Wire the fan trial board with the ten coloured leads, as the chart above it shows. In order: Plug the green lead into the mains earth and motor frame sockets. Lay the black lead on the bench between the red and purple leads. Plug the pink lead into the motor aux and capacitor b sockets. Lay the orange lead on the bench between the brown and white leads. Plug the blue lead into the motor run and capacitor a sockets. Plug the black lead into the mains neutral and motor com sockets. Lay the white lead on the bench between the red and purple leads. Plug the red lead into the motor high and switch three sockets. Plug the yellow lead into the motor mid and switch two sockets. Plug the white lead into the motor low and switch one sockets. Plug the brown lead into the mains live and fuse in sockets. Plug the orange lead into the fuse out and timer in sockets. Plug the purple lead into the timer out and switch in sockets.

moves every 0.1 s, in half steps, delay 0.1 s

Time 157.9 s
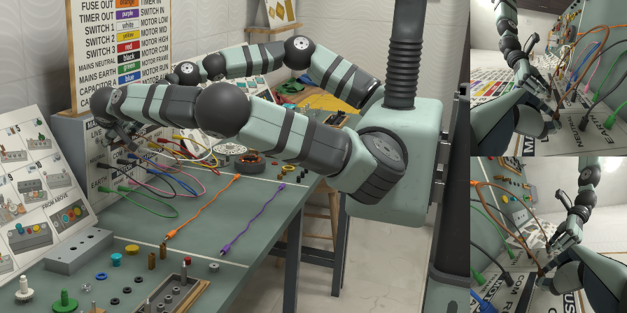C519 R440594577441580503462476411002t512528605i513549606m506537556r492535549e545551616 L433596558454579540465525410002t513472605i513451606m506463556r492464550e500555472

hold
R500498504499500496500t502509497i501493498 L501498502t501492498i501508498r500501500
R498496505498500494500t502511496i501491497m500500499r500501499 L496496501499500498500t501490497i501510497m500500499r500500499
R498498505498500494500m500500498 L497498503t501489497m500500498r500500498
R498498505499500498500i501489497r500501498 L497498503499500498500t501489496i502511496
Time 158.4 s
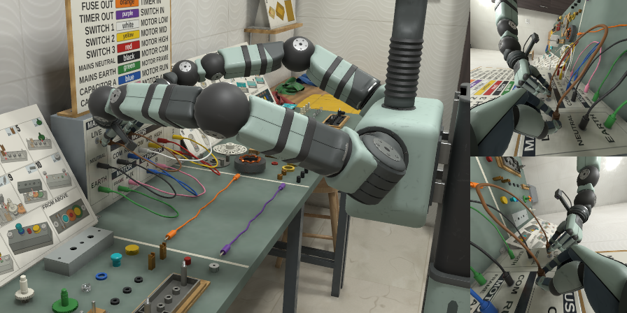C519 R440594577443582502462476411002t513529604i513549606m506538555r492535549e544551616 L432596558455580540465525410002t513471605i513451606m506463555r492465549e500555473

R496500506t501511497i502488496m500500498 L495498504m500499498r500499498
R494500507t501513496i502486495 L495500504t501487495i502513495
R494500507t502515495i503484494 L494500502t501484495i503514495
R494500507t502518493i503483493 L493500503t501482494i503516494
R494500507t502520492i504481492 Lt501481492i503518492
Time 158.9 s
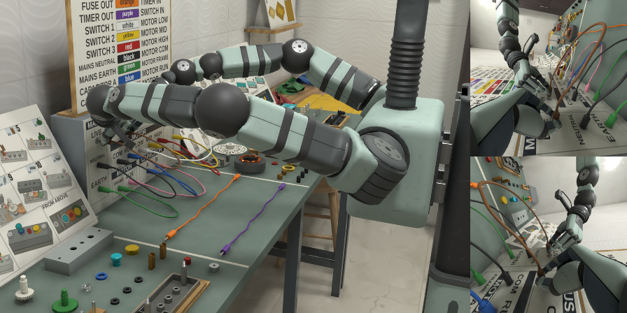C519 R439594577443582502462476411001t513529605i514548606m506538553r492536547e543553615 L432595558455580539465525410002t514471604i515452606m506462553r492464547e500556475

R494502507t502522491i504480491 L493502505t501480491i502521490
R496502506i504480490 Lt501479491i502523489
Li503522490
hold
hold
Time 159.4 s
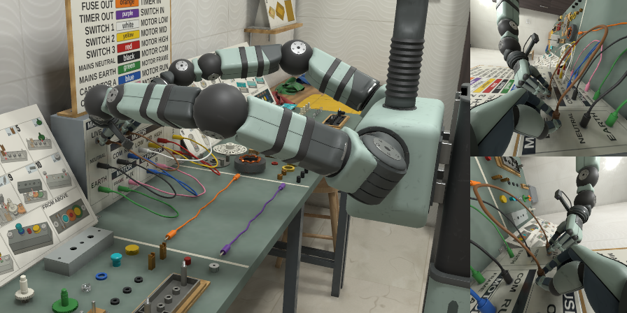C519 R438594578443582502462476411001t513529604i514548605m506538553r492536547e542553614 L431595558455580539465525410001t513470604i515452606m506462553r492464547e499556476

hold
hold
hold
R500498506t502525489i504477489 L496500501t502475489i503525488
R501498508t503530485i505472484 L492500501t503470485i504530483
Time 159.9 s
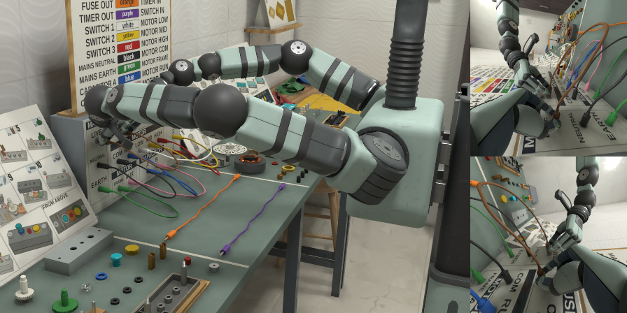C519 R438594578443582502462476411001t513529604i514548605m506538553r492536547e542553614 L431596558455580539465525410001t513470604i515452606m506462553r492464547e499556476

Rt504531484i506471483 L488498502t503470484i505531482
Ri506470483 L484498504
L482500503
L480500504
L480500504
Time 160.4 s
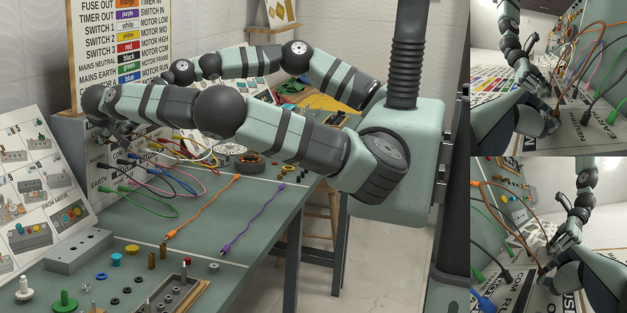C519 R438594578443582502462476411000t512530604i513548606m506538553r492536547e542554614 L429595558456581540464525410000t515469604i514451606m506462553r492464547e498557478

L480500504
R498498505
R496498506
R493500509 L490500502
R490500513 L494500502
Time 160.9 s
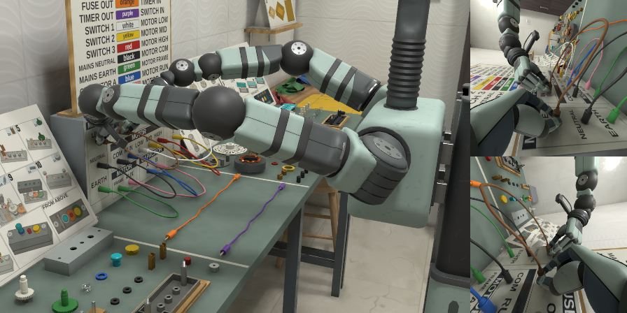C519 R438594578443582502462476411000t513530604i513548606m506538553r492536547e542554614 L428595559456581540464525410000t516469604i514451606m506462553r492464547e498558480

R484500515 L497500503
R483500517 L499502503
R482500520 L499500503
R482500520 L499500503
Rt500529485i506469482
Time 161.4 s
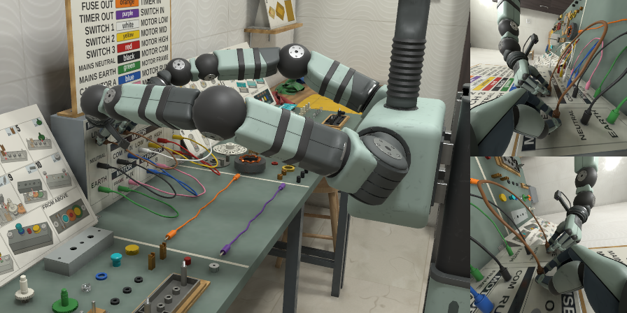C519 R436594579444583501463476410000t516530604i514549606m506538553r492536547e541556613 L429596559456580540465525410000t515469604i513451606m506462553r492464547e498557479

hold
R491500516
Lt503471485
hold
R495500515t499517493i503481492 Lt501483493i503519492
R502500512t500502500i500498500 L499500503t500498500i500502500
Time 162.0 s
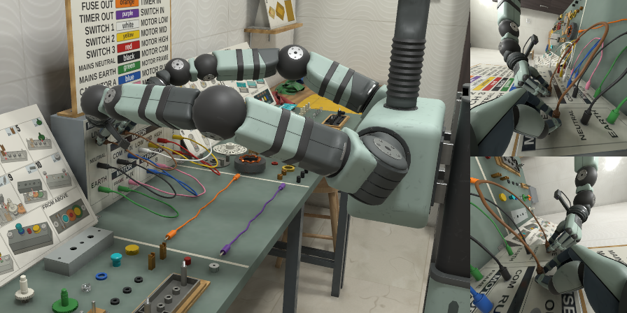C519 R436594579444583501463476410000t516530604i514549606m506538553r492536547e540556612 L429596559455580540465525410000t515469604i513451606m506462553r492464547e498557478

R506500510t500499500i501500500 L501500502t500501500i499500500
Ri501500500 Li498500500
R508490505t500499500i500499499 L509492501500498500500t499501499i499500499
R522472502500504500500t500498500i500498499 L519472495500496500500i499499499
R545452504502512499500t500495500i500501499 L538452487498490501500t499503500i499496499
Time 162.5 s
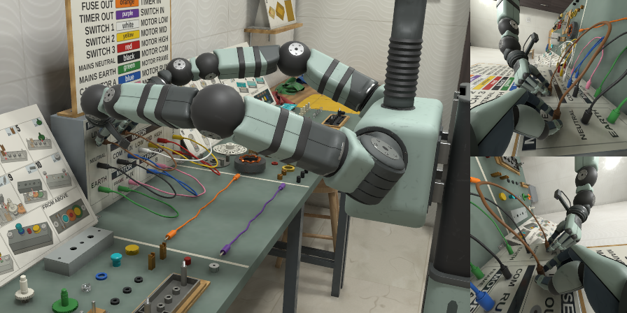C519 R437593580443582502462476411003t516529604i513553607m506538553r492536547e542554614 L429595559455580539466525409004t515472604i514449606m506462553r492464547e499556477

R573440510503524497500t499494500i500504499m500501503r500499503e560426526 L560436477496476500500t499506500i499494499m500501504r500501504
R591442518505536496500t498495500m500499504r500498505e574420525 L572440470493464498500t499505501m500500504
R591462529506542493500t497497501i499502500m500500505r500498506 L570460471492456497500i500498500m500500504r500501504
R582482535506546493500t498499500i499501500m499500505r500499505 L561480474492452497500t499501500r500501504e544460470
R574492540506548493500m499500505 L552490473490452497500t499500500m500502504r500501504e538464483
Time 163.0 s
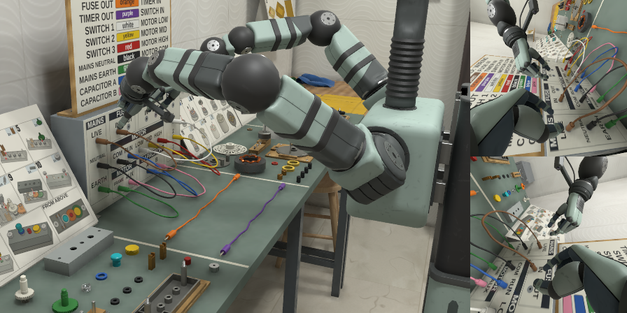C519 R457581585449584521437480425011t514523605i513556605m506537557r492534553e559535620 L444582551447582521494521402012t514477605i513444605m506462557r492465551e511542465

R574496542506548493500t499500500m500500502r500500502 L550492474490452497500r500501504
R574496542505546492500m500500502 L553492475490452497500
R576496541507548491500 L555494476490452497500m499500502
R574498542508548493500 L551496478491454499500
R570504543506548493500 L547502477493452498500
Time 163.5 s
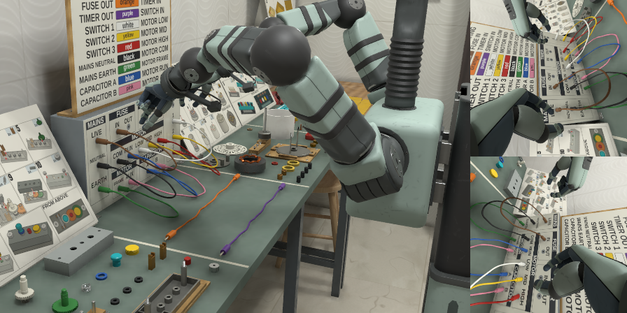C519 R477580597469585544409488459011t513523605i513556605m505537561r492534555e573523616 L457581543447584489538513408011t513477604i513444605m505464561r492466555e522531464

R569512544506548493500m500499501 L546508476492452497500m500499501
R567522545507548491500 L544518476490452497500
R565532546507546491500e495494472 L541532478490452497500
R560550545506546493500e481502478 L537550479492452497500
R553574544506542493500 L530574482492456497500
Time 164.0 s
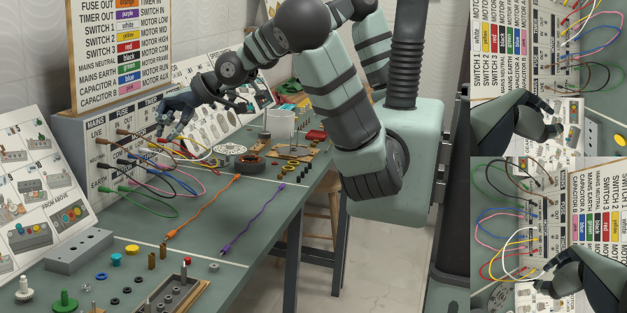C519 R495586610497583556400495502011t513523605i513556605m505536562r492534555e578518607 L469587535459583461574505433011t513477604i513444605m505463562r492466555e530520479

R540590538504536494500 L518592486493464498500
R524602529503528497500 L509606490496472500500
R516608524503520497500 L502612493497478499500e449546578
R512610519503516497500 L499614496497484499500e445558573
R510602515501514497500 L500604496497488499500e451560568
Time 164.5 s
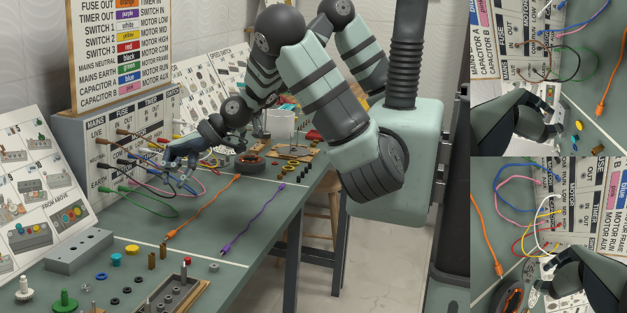C519 R504612619515581557404498529011t513523605i513556605m505536562r492534555e564524603 L472613532473581447590501457011t513477604i513444605m505463562r492466555e523525501

R508582510502510499500 L501584497498490501500
R507560506500506500500 L504562499
R505540502500502500500 L504540499500498500500
R504522500 L504522499
hold
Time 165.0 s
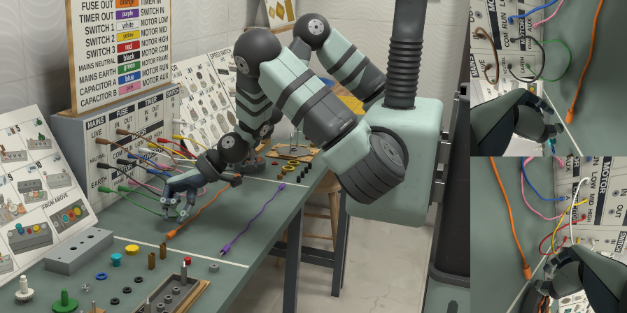C519 R505630621520580556406499535011t513523605i513556605m505536562r492534555e550536601 L472631532477580445593501462011t513477604i513444605m505463562r492466555e515537515

hold
hold
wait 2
L499500498
R501500497
L501500497
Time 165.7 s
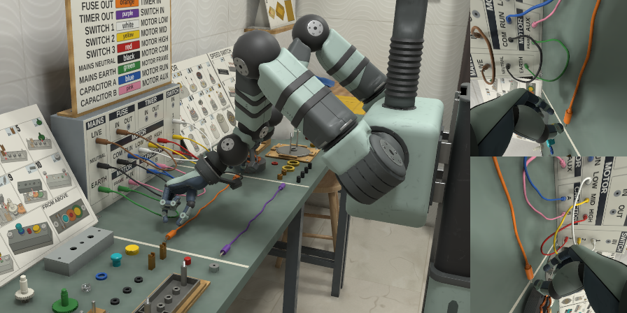C519 R505631621520580556406499535011t513523605i513556605m505536562r492534555e549536601 L472632531477580445593501462011t513477604i513444605m505463562r492466555e514538515

hold
hold
R503512501 L502512499
R501526502501500502500 L502526499502504499500
R500530500 L500530500
R502526499 L500526500
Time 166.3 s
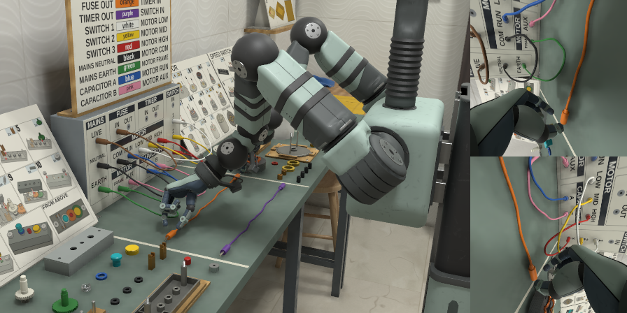C519 R505634621520580557406498535011t513523605i513556605m505536562r492534555e548538600 L472635531476581446592501461011t513477604i513444605m505463562r492466555e513540516

R502516499 L502516499
R504510499 L504510499
R504504499
L502502499
hold
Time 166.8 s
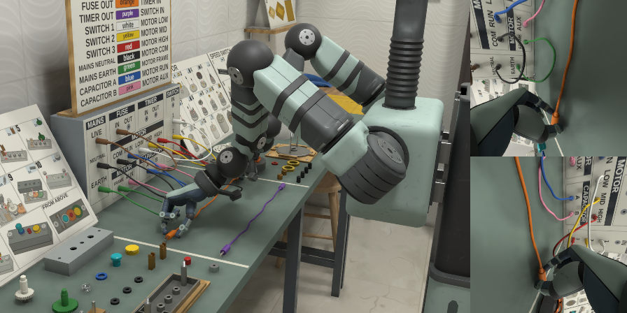C519 R504638621519580557406498535010t512524604i513556605m505536562r492534555e545542599 L472639531476581446592501461011t512477604i513444605m505463562r492466555e512543517

Rt501499500
Rt501501500i500498500 Lt501499500i500502500
Rt501505500i500495500 Lt501496500i500505500
hold
Ri501494500 Lt501495500i501506500
Rt501505500i501493500 Lt501495500i501507500
Rt501505500i501493500 Li501507499
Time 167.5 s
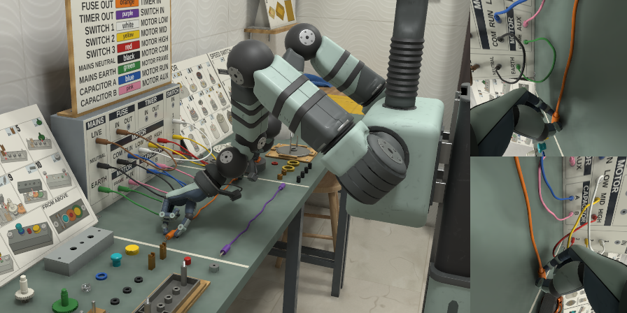C519 R504638621519580557406497535004t512528604i513553606m505536562r492534555e545542599 L472639531476581446592501461006t512473604i513447606m505463562r492466555e512543517

Ri501492499 Lt500495500i501509499
Rt501502499i501493498 Lt501500500
Rt501506497i502489496m500500499r500500499 Lt501496498i502509497m500500499
Rt501511496i502486495m500500497r500500497 Lt501491497i502512496m500500497r500500498
Rt501512496 Lt501487496i502514495
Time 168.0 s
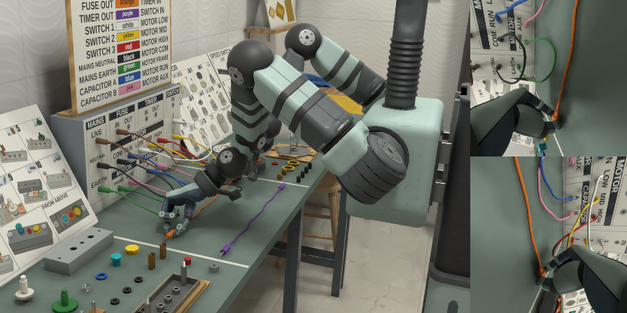C519 R504638621519580557406497535001t512529604i513550606m505536562r492534555e545542599 L471639531476581446592501461003t513472605i513451606m505463562r492466555e512543517

Rm500500497 Li502513495m500500497r500500497
Ri502487495m500500497r500500498 Li502514495m500500497
Rr500500498 Lr500500498
Rm500500497r500500498 Lm500500497r500500498
hold
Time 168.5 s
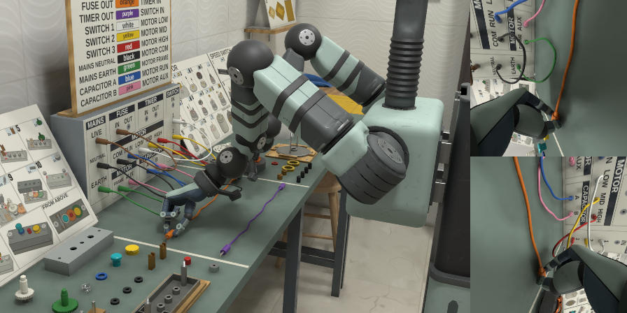C519 R504638621519580557406497535001t512530604i513550606m505536557r492534551e545542599 L471639531476581446592501461001t512471604i513451606m505463557r492466552e512543517

Rm500500497r500500498 Lm500500498r500500498
Lm500500498r500500498
hold
Rm500501498r500501498 Lt502489496m500500498r500499498
hold
R504500499 L504498499
R504480499499496498500e512488515 L504478499500504500500
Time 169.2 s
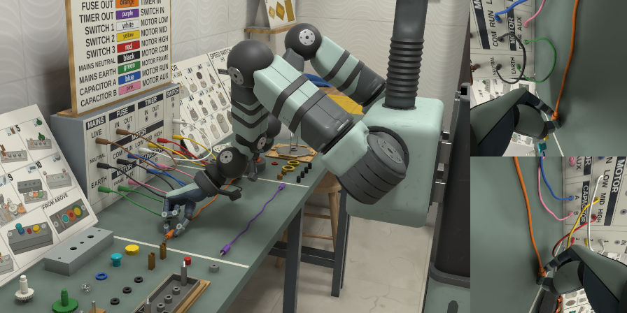C519 R504638621519580557406497535001t512530604i513550606m505538553r492535548e545542599 L472639531476581446592501461001t513470604i513451606m505463554r492465548e512543517

R502452499498490501500r500501500 L503450501502510499500t501491497i502512496m500499499r500499499
R499416498497484503500t501508498i501491497 L504414505504516500500t500494498i501508497
R498394494497476503500t501505499i501494499m500500501 L504388509505524502500i501507498m500500501r500499500e534432416
R489384489498468505500i501494498m500500502r500500501 L502378516505532502500i501506498m500501502r500500502e538438399
R480386488498462505500t501506498r500500502 L498382529507538502500t501493498r500501502e537454396
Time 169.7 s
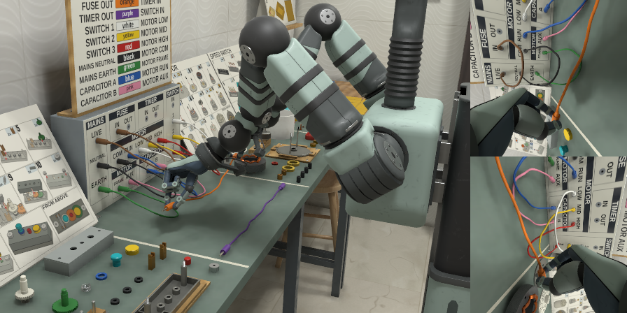C519 R503619621509581558402497521002t512529605i513550606m505538553r492535547e557530605 L471619533468582453585503447003t512472604i513451606m505462554r492464547e517531505

R471398486496456506500m500500502 L493396542507542502500m500500502
R464410484494450507500t501507498 L488408552507546502500t501493498i501507498
R456428481494448507500t501508498i501492498 L486424559509550501500m500500501
R453444479495448508500t501509497i501491497m500500499r500500499 L487442565509550501500
R449458479495450508500t502510497i502490497 L483458567510550503500t501492498i501509497
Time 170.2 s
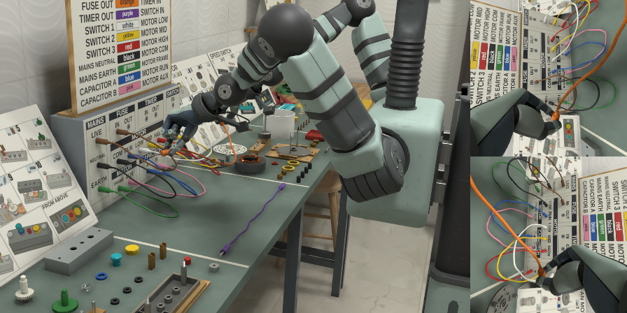C519 R493595616481583552403491478002t512529604i513550606m506537555r492535549e580522620 L468595547452584476556508418002t513472604i513451606m505463556r492465549e524524481

R447466480495450508500t502511496i502488496m500500498r500501498 L482466569510550503500t502490498i502510497m500500499
R446474482494448507500t501512496 L479472568510550503500t502489497i502511496m500500498r500499499
R446476482495448508500t501512496i502488496 L477478569510550503500t502488496i502512496r500499498
R443482486495450508500m500500499 L473486568510550503500t501487496i502513496m500499498
R439490487495448508500 L468492568510550503500t501488496
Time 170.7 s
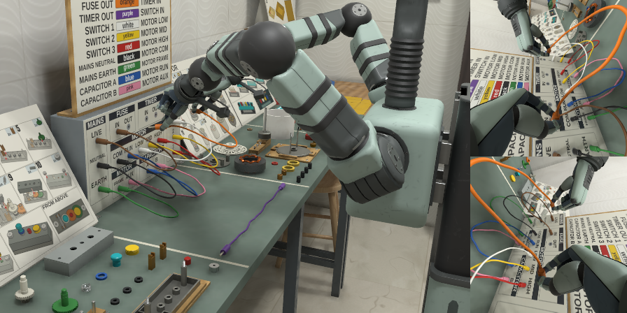C519 R477587610455583532425483437001t512530604i514549606m506538554r492536547e582530633 L462587567447584507513517402001t513471604i513451606m505463554r492464548e517531476

R433504494495448508500 L461508565510550503500i502513495
R431516499497450508500 L454522563510548503500
R439526502496458506500 L456532552507542502500
R452530504496468506500 L465534537505532502500
R471526503498480505500 L478528521505520502500
